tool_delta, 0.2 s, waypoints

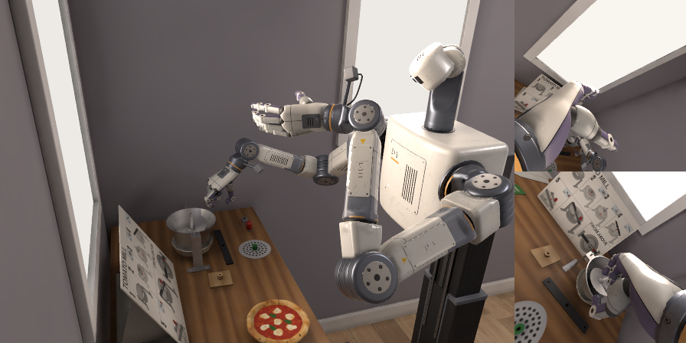R -132 773 1378, -11 99 2, -80 -8 -60, 28, tips 16 17 109, 16 76 108, 6 44 74, -10 40 66, -21 39 59. L 49 295 1025, -46 -4 89, 88 -17 45, 96, tips 15 12 123, 21 -106 124, 4 -106 125, -13 -107 122, -28 -104 102. Camera 965, 0 42 91, 100 0 0

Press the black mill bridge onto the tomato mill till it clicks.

R519478524503498509496t501503497i501497499m500500501r500500500l501500500 L500500500500500500500
